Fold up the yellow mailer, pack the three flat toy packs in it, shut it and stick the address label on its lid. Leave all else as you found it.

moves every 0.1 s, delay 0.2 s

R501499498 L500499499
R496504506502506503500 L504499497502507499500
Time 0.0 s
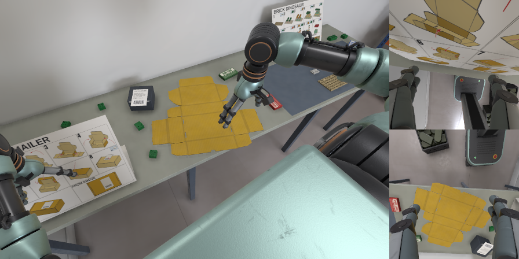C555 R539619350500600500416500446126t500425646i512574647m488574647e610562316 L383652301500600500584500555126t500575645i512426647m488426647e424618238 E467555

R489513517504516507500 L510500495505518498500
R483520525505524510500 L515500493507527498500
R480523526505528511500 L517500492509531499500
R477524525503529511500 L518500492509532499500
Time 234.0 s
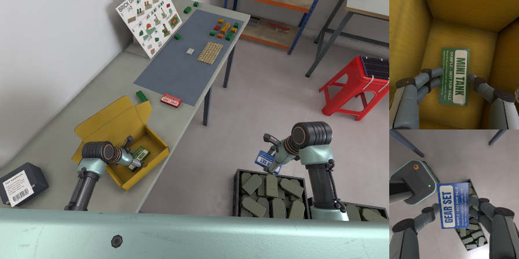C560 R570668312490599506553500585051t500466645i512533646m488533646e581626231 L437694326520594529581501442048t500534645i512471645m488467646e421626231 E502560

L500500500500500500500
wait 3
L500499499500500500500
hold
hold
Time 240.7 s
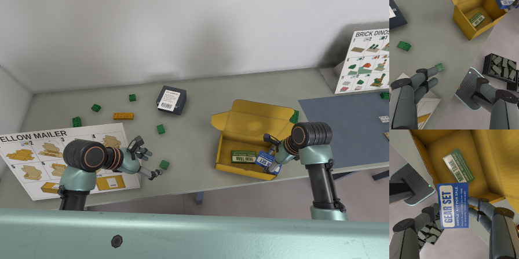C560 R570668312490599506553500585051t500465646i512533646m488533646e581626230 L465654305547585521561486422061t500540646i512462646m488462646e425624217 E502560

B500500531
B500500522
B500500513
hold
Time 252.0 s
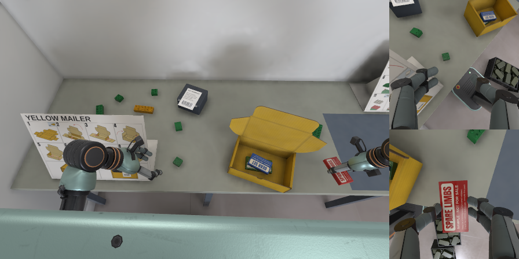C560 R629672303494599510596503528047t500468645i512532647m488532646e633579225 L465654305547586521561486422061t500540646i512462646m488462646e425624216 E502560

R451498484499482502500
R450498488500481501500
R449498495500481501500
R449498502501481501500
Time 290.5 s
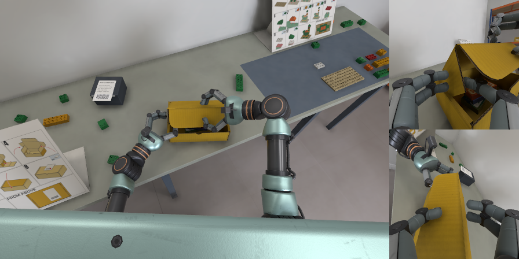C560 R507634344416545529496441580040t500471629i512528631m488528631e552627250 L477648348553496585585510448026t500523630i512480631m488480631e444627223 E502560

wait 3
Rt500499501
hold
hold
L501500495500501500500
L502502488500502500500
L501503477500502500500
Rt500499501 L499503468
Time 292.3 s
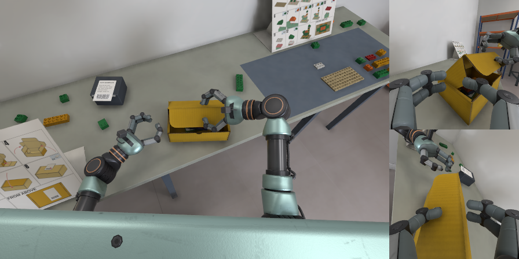C560 R507634344416545529496441580040t500471630i512528631m488528631e553627251 L465639345570498572572496430027t500523630i512479631m488479631e419625229 E502560

L510487539473517498500
L513494536471515500500
L515500534469512502500
L516507530468509505500
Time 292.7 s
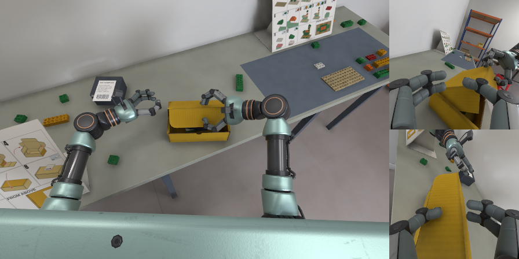C560 R507634344416545529496441580040t500471630i512528631m488528631e553627250 L470633363587516546548462421027t500523630i512479631m488479631e419624257 E502560

L517511526468506507500
L517515523468504509500
L518520520468501511500
L520526517470499512500
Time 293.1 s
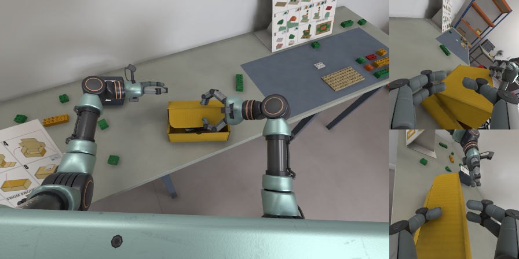C560 R507634344416545529496441580040t500471630i512528631m488528631e552627250 L476638375589540523545433441027t500523630i512479631m488479631e428616281 E502560

Rt500499500 L518524512476498511500
L510512505487499507500
L502503500496499503500
hold
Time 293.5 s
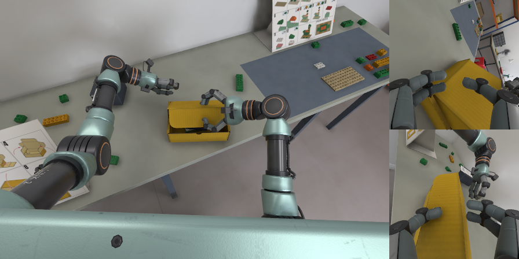C560 R507634344416545529496441581041t500471630i512528631m488528631e552627249 L482647379582556508555424465027t500523630i512479631m488479631e436605295 E502560

hold
hold
hold
L515504500
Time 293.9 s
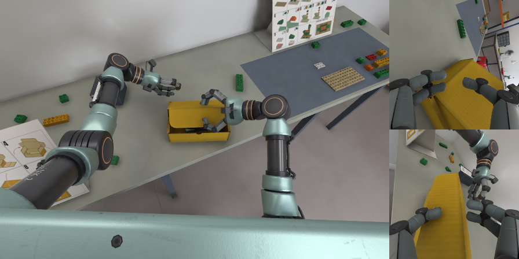C560 R507634344416545529496441580040t500471629i512528631m488528631e552627250 L482647379581557508556425466027t500523630i512479631m488479631e437606295 E502560

L530508501500501500500
L539509502
L539509502500501500500
L543511500
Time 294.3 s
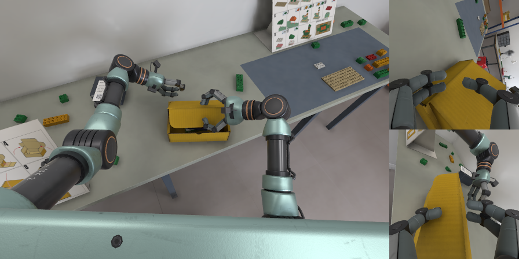C560 R507634344416545529496441580040t500471629i512528631m488528631e552627250 L490650380582557507556424466027t500523630i512479631m488479631e443604297 E502560

L546513498
Rt500500501 L535509494
R500501499501500500500 L520505490
R498506499503501501500 L506502492
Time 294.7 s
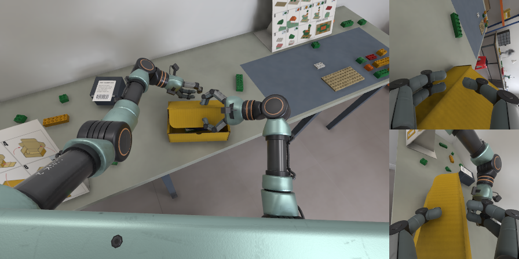C560 R507634344416545529496441581041t500471629i512528631m488528631e552627250 L509655379582557506556424466027t500523630i512479631m488479631e451600299 E502560

R497512499506501501500
R497517501505501500500
R498519503503501500500t500499501 Lm500500499
R499518504502500500500
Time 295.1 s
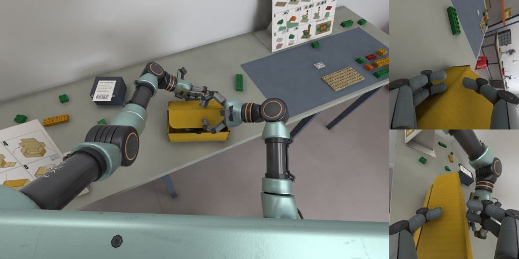C560 R507637344416543532497437578040t500471629i512528631m488528631e552628247 L511656378582557507556424466027t500523630i512479631m488479631e452603298 E502560

R499516503503500500500 Lm500501499
R499515500506500500500t500499501
R499514497510500500500
R500513494513500501500
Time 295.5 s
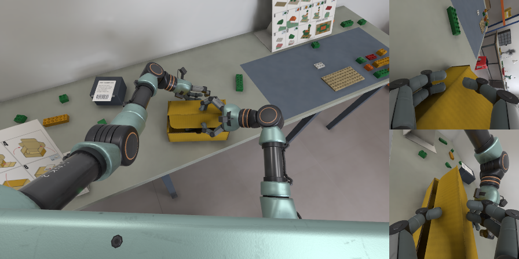C560 R506644345416542534497435576041t500471630i512528631m488528631e552628245 L511656378582557507556424466027t500523630i512479631m488478631e452602297 E502560

R500511494513501501500
R500507496509501500500
hold
hold
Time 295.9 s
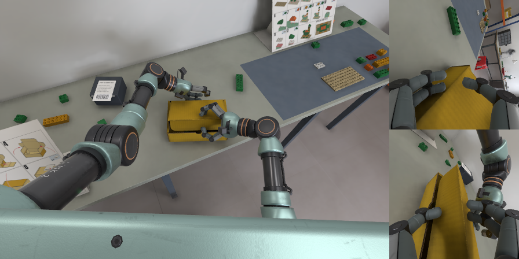C560 R506649343416535541498423563042t500470630i512528631m488529631e552629239 L511656378582557507556424466027t500523630i512479631m488478631e452602297 E502560

R499502496497500500500t500501500m500498499 Lm500502499
R499504493493500500500
R499507491486500500500m500497499 Lm500502500
R499508491480500500500m500495499 L500498498
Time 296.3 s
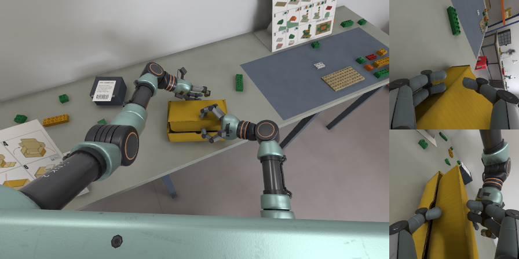C560 R506650342416537540498424565043t500470630i512528631m488531631e552629239 L511656378582557507556424466027t500523630i512479631m488479630e452603297 E502560

R499511492478500499500t500503499i500498500m500498500 Lm500501500
R500512494480500499500t500505498i500496499m500496499 Lm500499500
R500512495484500500500t500507497i500494498m500494498 Lm500499500
R500511496489500500500m500495498
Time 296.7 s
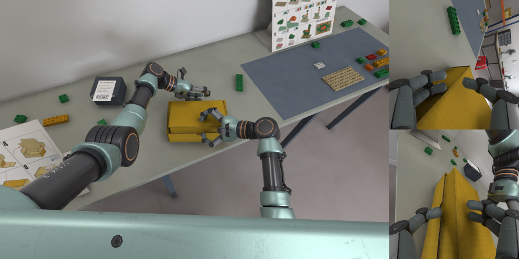C560 R506654339416546529498444583041t500472630i512528631m488531631e552628243 L511656378582557507556424466026t500523630i512479631m488480630e452603297 E502560

R500509498494499500500t500496501i500503501m500496500
R500506499
R500504499
Rm500497500
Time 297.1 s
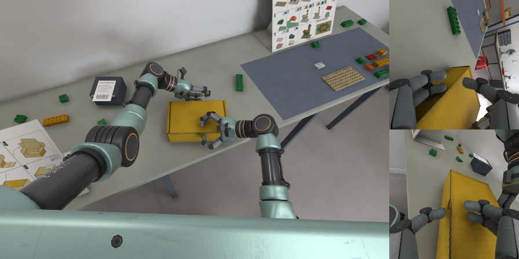C560 R506658338416550522497456590035t500475628i512525630m488529630e553628245 L511656378582557507556424466026t500523630i512479631m488479631e453603297 E502560

hold
Rm500496500
R499500499 L499498500
R500490499497500499500 L496490504
R501478499496500500500m500496500 L491480508
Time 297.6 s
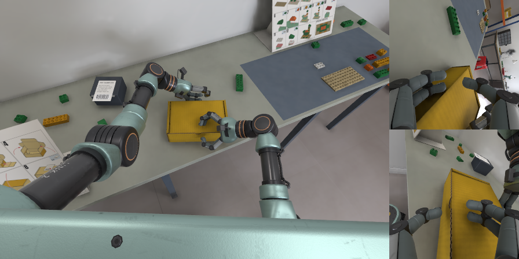C560 R506658338416550522497456590041t500471629i512528631m488529631e553628245 L511656378582557507556424466027t500523630i512479631m488479631e452603297 E502560

R509464500m500499500 L484467504
R520458500499500500500m500501500 L478459496
R533463500m500502500 L471460485
R539473500 L469467481
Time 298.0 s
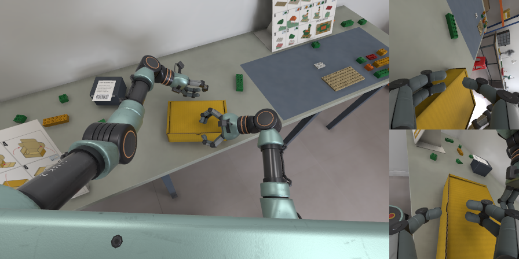C560 R509649337416551520497459591039t500471629i512528631m488526631e556628247 L506646380582557507556424466027t500523630i512479631m488479631e450605295 E502560

R528486500 L478481485500501500500
R511494500
L499499499
hold
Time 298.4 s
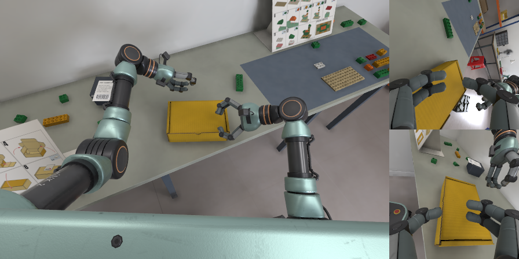C560 R521639338417551520497459591040t500471629i512528631m488528631e568627249 L496635374581558507556425465027t500523630i512479631m488479631e444610291 E502560

L499499499
hold
hold
hold
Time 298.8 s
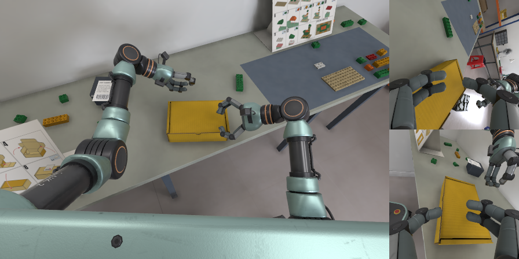C560 R521639338416551520497459591040t500471629i512528631m488528631e568627249 L496635374582557506556425465027t500523630i512479631m488479631e444609291 E502560

Rt500498502i500502502m500502502 L500499499
Rt500490509i500511510m500512510
Rt500472517i500528516m500528516
Rt500465515i500535514m500535514
Rt500468508i500530507m500530507
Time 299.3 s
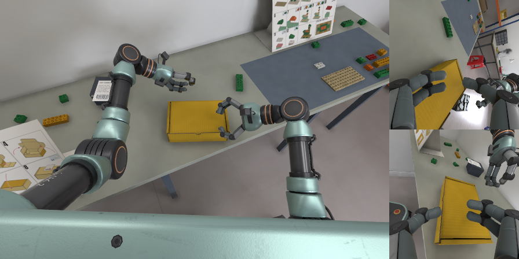C560 R521639338416551520497459591062t500460639i512540641m488540641e568627249 L496635374582557506556425465027t500523630i512479631m488479631e445609291 E502560

Rt500480500
Rt500489498i500511499m500510499
Ri500506499
hold
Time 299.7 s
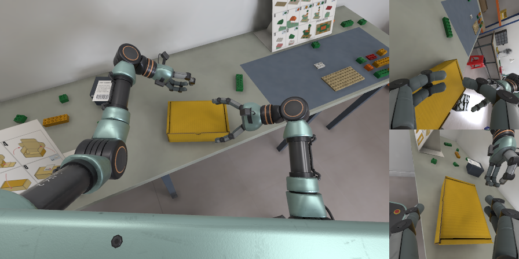C560 R521639338416551520497459591124t500429647i512569647m488570648e568627249 L496635374582557506556425465027t500523630i512479631m488479631e445609291 E502560

hold
R502495521505506498500t500511500i500491500m500492500 L501485502512503501500
R504491543509513496500t500513500i500488500m500488500 L502470505524507502500
R506489553511516494500t500512500i500489500m500489500 L502463505530509503500
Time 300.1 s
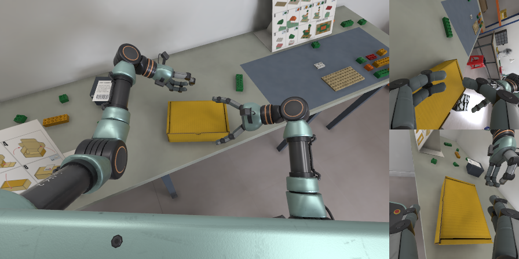C560 R522639341417551524499457590126t500427646i512572647m488572647e568627250 L496634375581557508556427460027t500523630i512479631m488479631e445610291 E502560

R507489552511515493500t500508499i500490499m500490499 L502464503529509503500
R509488553513515493500t500506500i500489500m500489500 L502463502529509504500
R510488553514516492500t500505500i500489500m500489500 L501463501530508505500
R511488552515516491500t500506500i500488500m500488500 L500464498530507505500
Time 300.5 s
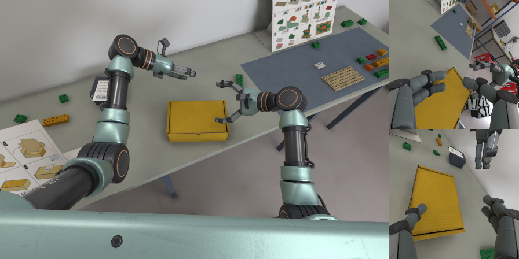C560 R525635364430552548513443581099t500441645i512557647m488557647e563625259 L497618377581555522551454428027t500523630i512479631m488479631e446611289 E502560

R511487551515515491500t500507500i500489500m500489500 L500464496529507505500
R511487552517515490500t500507500i500489500m500489500 L499463495529507506500
R510488548517514489500t500508500i500488500m500488500 L499464494529506507500
R506492530511509492500t500508500i500488500m500488500 L498464492529506507500
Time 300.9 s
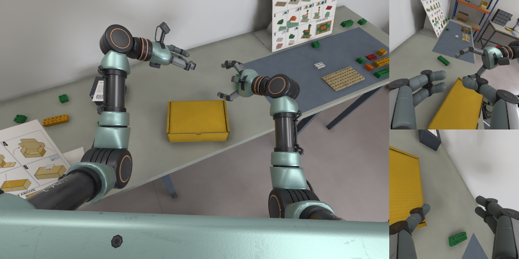C560 R530630387449547572520425563078t500448646i512544647m488543647e557622267 L497603377579549536545493411027t500523630i512479631m488479631e448613286 E502560

R503495511t500509500i500488500m500488500 L498465490528505507500
Rt500509500i500489500m500489500 L498478492517503504500
Rt500510500i500495500m500495500 L500492496506501501500
Rt500512500i500496500m500496500
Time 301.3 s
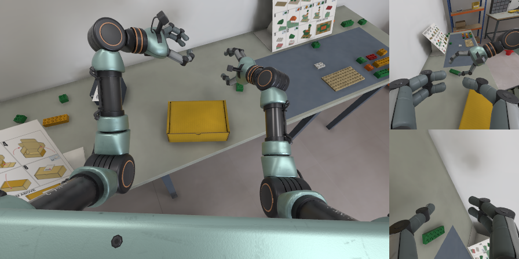C560 R532628395458543580519418554055t500458646i512530647m488530647e555620270 L496591374578541548538529412027t500523630i512479631m488479631e449615283 E502560

Rt500512500 L500500500
Rt500506498i500492498m500493498
Rt500503500i500499500m500499500
Rt500502500 L500498498
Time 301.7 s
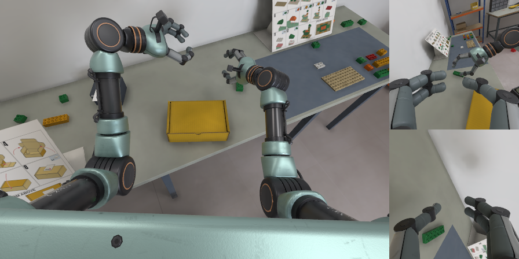C560 R532628395458543580519418554039t500470646i512527647m488526647e555620270 L496591374578541548538530412027t500523630i512479631m488479631e449615283 E502560

L500498498
hold
hold
hold
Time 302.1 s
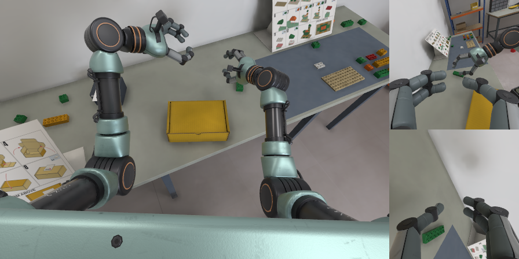C560 R532628395458543580520418554036t500473645i512526647m488525647e555620270 L496590374578541548538530412027t500523630i512479631m488479631e449615283 E502560

B498506504
B494516511
B488527520
B483538528
B480547534
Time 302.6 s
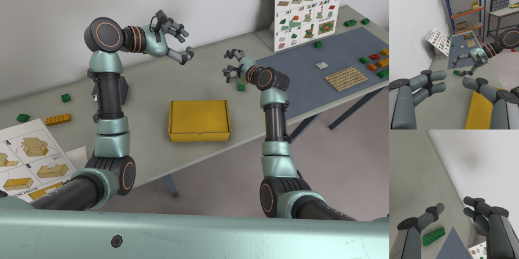C560 R531628394458543580520418554036t500473645i512526647m488525647e550620269 L495590374578541548538530412027t500523630i512479631m488479631e445615281 E502560

B477555540
B474558543
B472562547
B472562547
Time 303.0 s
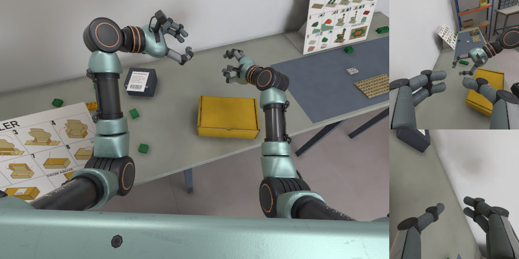C560 R532628394458543580520418554036t500473645i512526647m488525647e550621269 L496590374578541548538530412027t500523630i512479631m488479631e445615281 E502560

B473560545
B474557543
B477551538
B481543533
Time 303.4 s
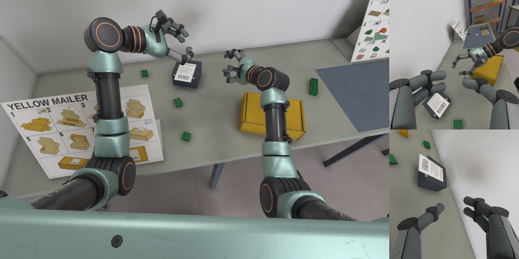C560 R532628395458543580519418554036t500473645i512526647m488525647e555621270 L496590374578540548538530412027t500523630i512479631m488479631e450615283 E502560

B485535526
B490523518
B495512509
hold
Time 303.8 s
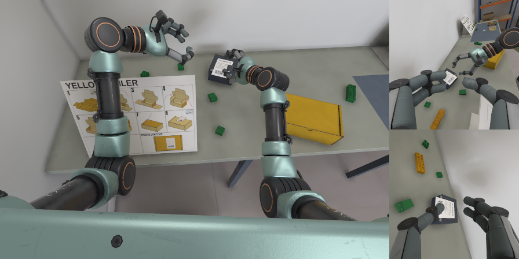C560 R533628395458543580519418554036t500473645i512526647m488525647e555620271 L497590374578540548538530412027t500523630i512479631m488479631e450615283 E502560

hold
hold
hold
hold
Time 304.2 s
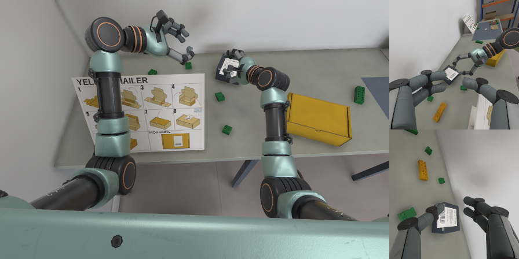C560 R532628395458543580520418554036t500473645i512526647m488525647e554620270 L496590374578541548538530412027t500523630i512479631m488479631e449615283 E502560

hold
hold
hold
R499517501
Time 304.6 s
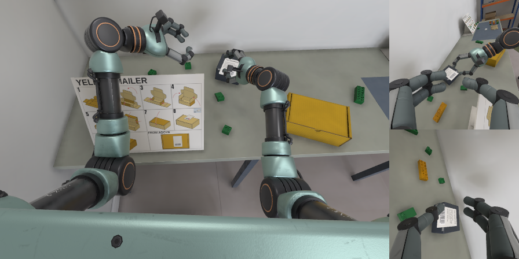C560 R532628395458543580519418554036t500473645i512526647m488525647e555621270 L496590374578540548538530412027t500523630i512479631m488479631e450615283 E502560

R498534501
R498544500500501500500
R500540499
R500525498500501500500
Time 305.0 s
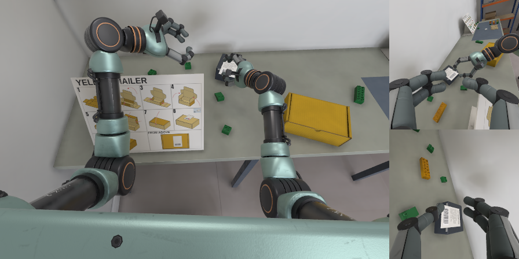C560 R531637395458543580520418554036t500473645i512526647m488526647e555621269 L496590374578541548538530412027t500523630i512479631m488479631e449615283 E502560

hold
R500499499
hold
hold
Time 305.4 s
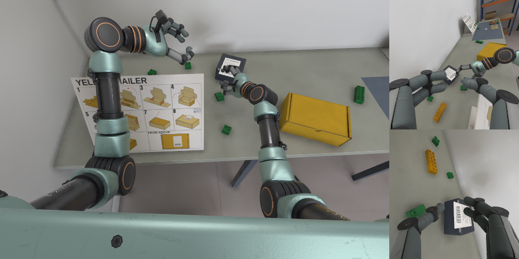C560 R532646395459543581520418554036t500473645i512526647m488526647e555621268 L496590374578541548538530412027t500523630i512479631m488479631e449615283 E502560

R504505509
R508511519500501500500
R511515525
R510515524
R509512521
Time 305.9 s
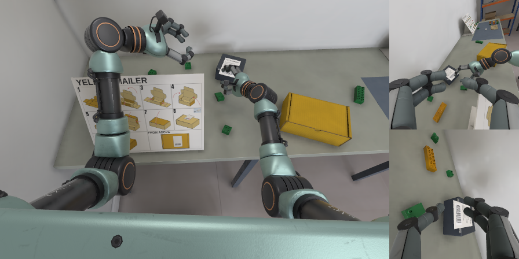C560 R534650402460543581521418554036t500473645i512526647m488526647e557618275 L496590374578541548538530412027t500523630i512479631m488479631e449615283 E502560

R507509517
R506508515
R506508514
R505505509
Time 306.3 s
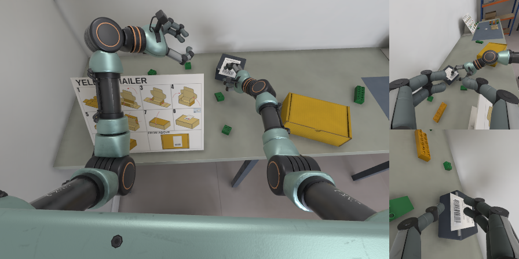C560 R537656410460543581521418554036t500473645i512526647m488526647e560611285 L496590374578541548538530412027t500523630i512479631m488479631e449615283 E502560

hold
hold
hold
hold
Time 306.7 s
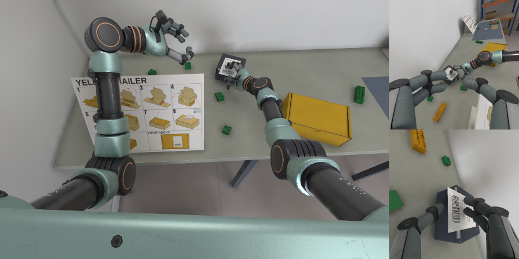C560 R539657413460543581521418554036t500473645i512526647m488526647e560607289 L496590374578541548538530412027t500523630i512479631m488479631e449615283 E502560

hold
hold
R499497498
R499497498
hold
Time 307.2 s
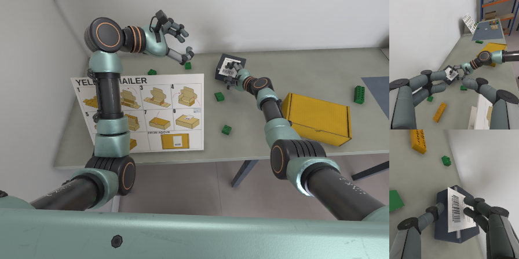C560 R539657413460543581521418554036t500473645i512526647m488526647e560607289 L496590374578541548538530412027t500523630i512479631m488479631e449615283 E502560

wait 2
Rt500505500i500495500m500494500
hold
Rt500505500i500495500
Rt500505500i500495500m500494500
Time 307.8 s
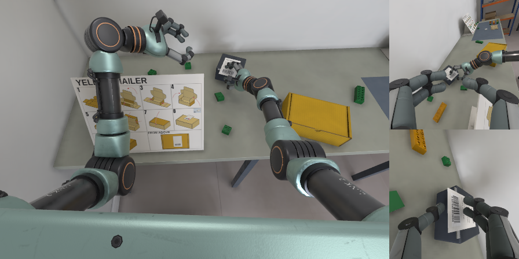C560 R539657413460543581521418554029t500476645i512523647m488522647e560607289 L496590374578541548538530412027t500523630i512479631m488479631e449615283 E502560

Rt500505500i500495500m500494500
Rt500505500i500495500m500494500
Rt500505500i500494500m500494500
Rt500505500i500495500m500494500
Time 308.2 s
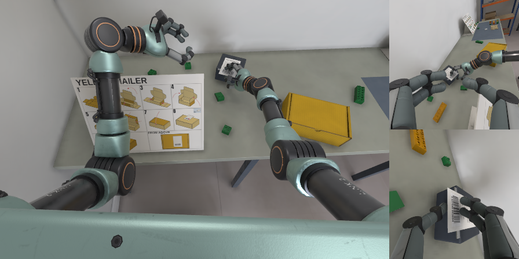C560 R539657413460543581521418554018t500482645i512518647m488516647e560607289 L496590374578541548538530412027t500523630i512479631m488479631e449615283 E502560

Rt500505500i500494500m500499500
Rt500505500i500494500
Rt500505500i500494500m500500499
Rt500505500i500494500
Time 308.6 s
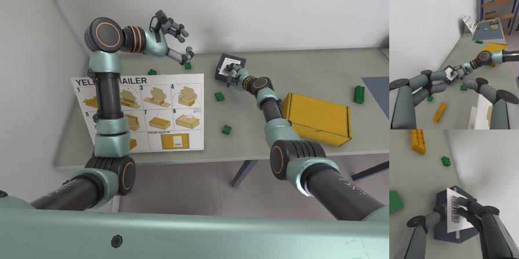C560 R539657413460543581521418554007t500488645i512510647m488514647e560607289 L496590374578541548538530412027t500523630i512479631m488479631e449615283 E502560

Rt500505500i500494499
Rt500501499i500499499m500498499
Rt500505497i500496498m500493498
Rt500510495i500492496m500489496
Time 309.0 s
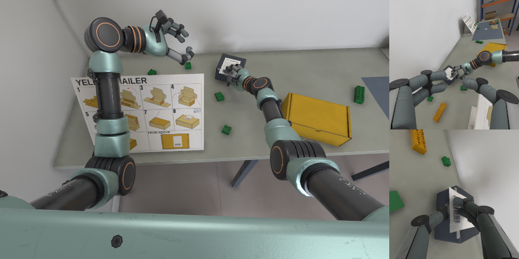C560 R539657413460543581521418554002t500492646i512506647m488515647e560608289 L496590374578541548538530412027t500523630i512479631m488479631e449615283 E502560

Rt500513493i500490495m500487495
Ri500490495
Rt500513493i500489495m500488495
Rt500512494
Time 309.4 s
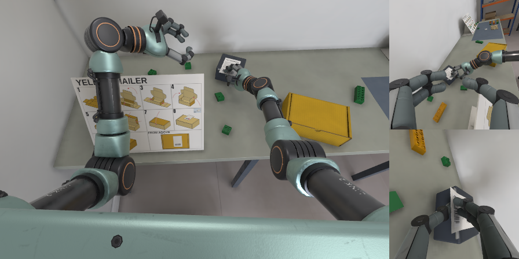C560 R539657413460543581521418553000t500494644i512506646m488512646e560607289 L496590374578541548538530412027t500523630i512479631m488479631e449615283 E502560

hold
Ri500489495
hold
Rm500488495
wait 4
R500497497
R500491496
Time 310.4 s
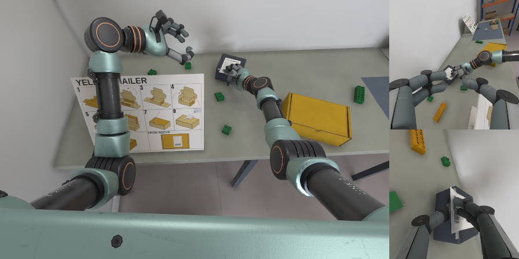C560 R539656413460542581521418553000t500494644i512505646m488512646e560607289 L496590374578541548538530412027t500523630i512479631m488479631e449615283 E502560

R498480492
R497465488i500488494m500490496
R496458488t500506497i500491496m500495498
R496461491
